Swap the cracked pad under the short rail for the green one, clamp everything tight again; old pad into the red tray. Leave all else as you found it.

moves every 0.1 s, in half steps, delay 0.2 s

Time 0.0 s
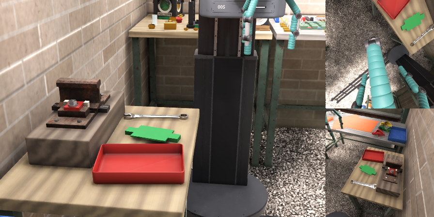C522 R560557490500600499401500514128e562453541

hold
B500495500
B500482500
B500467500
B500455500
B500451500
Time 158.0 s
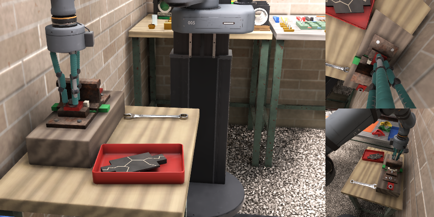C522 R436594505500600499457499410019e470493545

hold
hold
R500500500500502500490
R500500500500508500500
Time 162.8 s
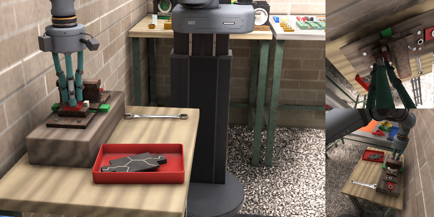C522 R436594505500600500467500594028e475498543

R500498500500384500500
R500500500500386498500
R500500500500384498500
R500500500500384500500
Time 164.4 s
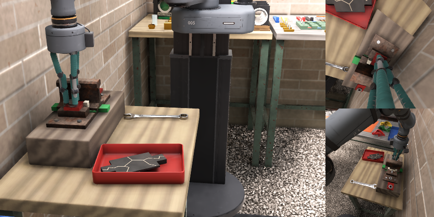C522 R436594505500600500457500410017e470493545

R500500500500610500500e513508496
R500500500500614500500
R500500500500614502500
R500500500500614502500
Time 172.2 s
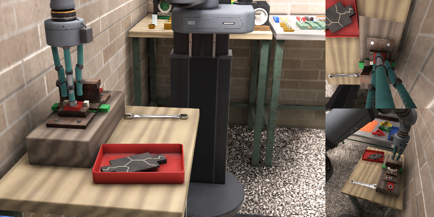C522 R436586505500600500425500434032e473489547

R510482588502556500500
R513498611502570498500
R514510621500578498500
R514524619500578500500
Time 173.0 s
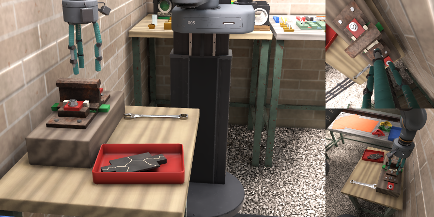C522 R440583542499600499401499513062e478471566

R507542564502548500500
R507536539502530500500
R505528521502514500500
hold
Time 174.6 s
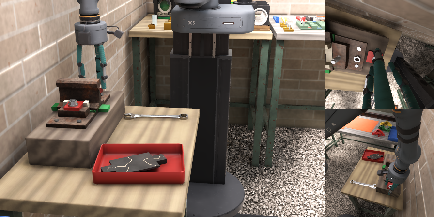C522 R441603564501600500423500564062e469478573

R500510500
hold
hold
R500500500500500500482
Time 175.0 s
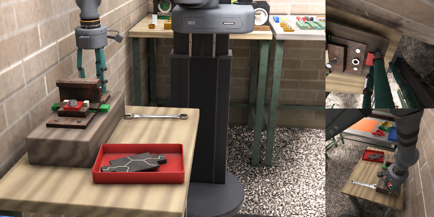C522 R441606564500600500423500564062e468480573

R500500500
hold
hold
hold
hold
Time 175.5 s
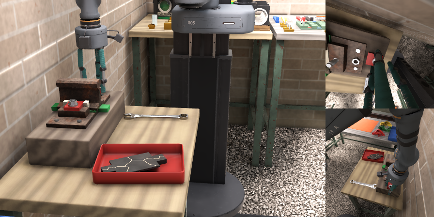C522 R441606564500600500423500564052e468480573

hold
hold
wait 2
R500484500
R500468500
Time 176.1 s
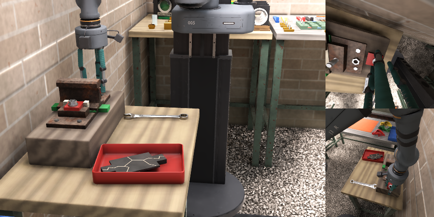C522 R441606564500600500423500564051e468480573

R500450500500500500490
R499440494
R498444471
R497460447500498500500
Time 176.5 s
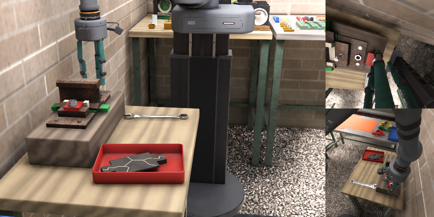C522 R441596563500600500423500564051e473473574

R497478431
R496490425500498500500
R496496423
R498498427
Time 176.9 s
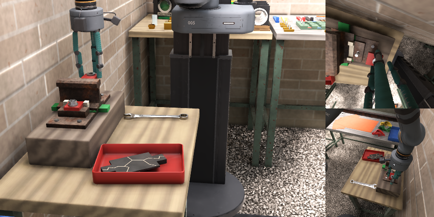C522 R441590549501600501422500563051e476473568

R500502443498498502500
R499508464
R498506484
hold
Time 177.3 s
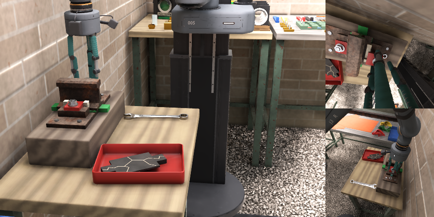C522 R441590537500600501422500562051e477476562

hold
hold
hold
hold
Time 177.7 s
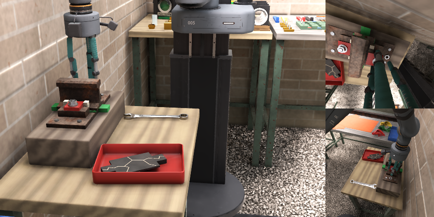C522 R441591536500600500422500562051e477477560

hold
R500500500500498500500
R498504500500494500500
R496508501500494500500
R498508502500496500500
R500508500
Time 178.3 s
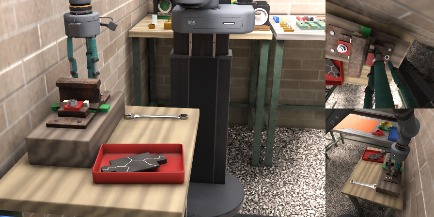C522 R440591536500600500420500560051e476477560

R500508500
R500510500
R500510500
R500508500
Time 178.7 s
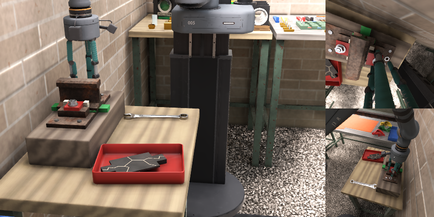C522 R440593536500600500419500559051e475479560

R500508500500502500500
R500512500500504500500
R500500500500500500500
hold
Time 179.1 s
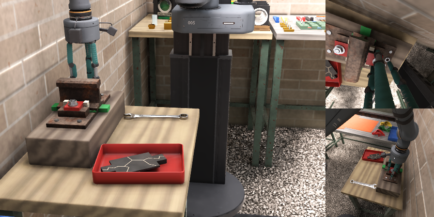C522 R440595537500600499420501559051e474480560

hold
hold
hold
hold
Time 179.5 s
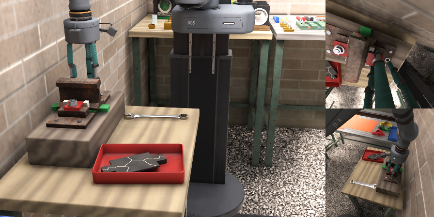C522 R440595536500600500419500559051e474479560

R500490500502502500500
R500480500
R500478500
R500482500
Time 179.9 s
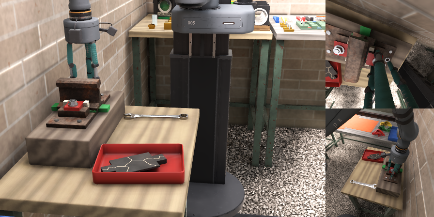C522 R440594536500600501420500560051e475478560

R500488500
hold
hold
hold
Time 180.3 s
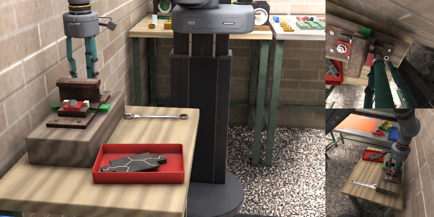C522 R440591536500600501420500560051e476477560

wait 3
R500502500498500500500
R502506500498498500500
R502508500
R500508500
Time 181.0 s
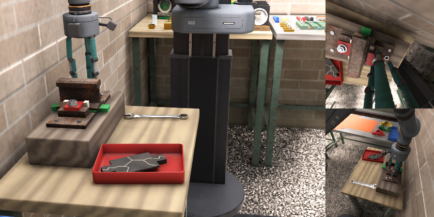C522 R440591536500600500420500560051e476477560

R500508500
R500508500
R500508500
R500508500
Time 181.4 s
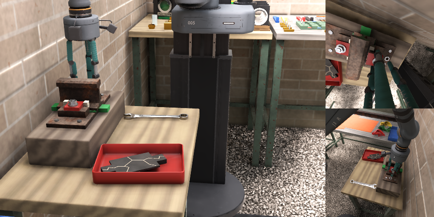C522 R440593536500600500419500559051e475478560

R500508500
R500510500500502502500
R500510500498504502500
R500508500498506500500
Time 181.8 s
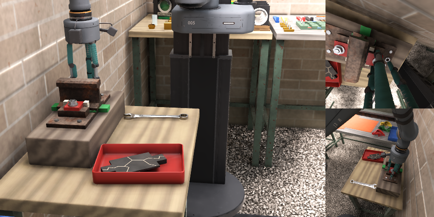C522 R440595536500600500419500559051e474479559

R500508500500504500500
R500508500
R500506500
hold
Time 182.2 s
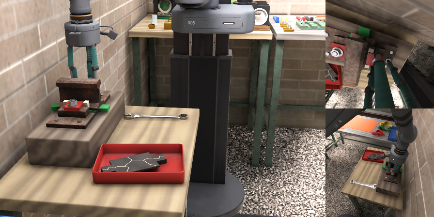C522 R440598536500600500421500562051e474480559

hold
R500500500
hold
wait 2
R500500500500500500510
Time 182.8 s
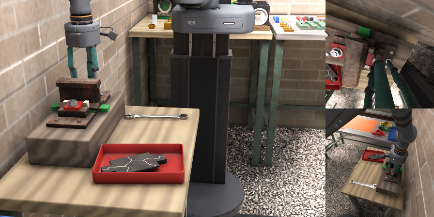C522 R440598536500600500421500562051e474481559

hold
hold
hold
R500494500
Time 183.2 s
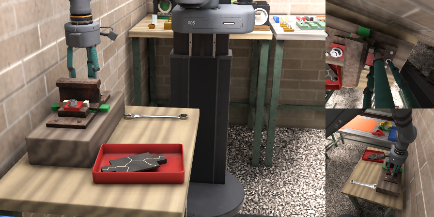C522 R440598536500600500421500562062e474481559

R500476502
R503468510500500500472
R506480527
R507498537
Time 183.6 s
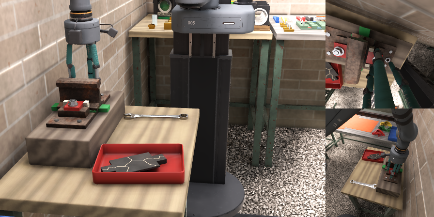C522 R440594537500600500421500562061e475478560

R505510535
R504514527
R502508512
hold
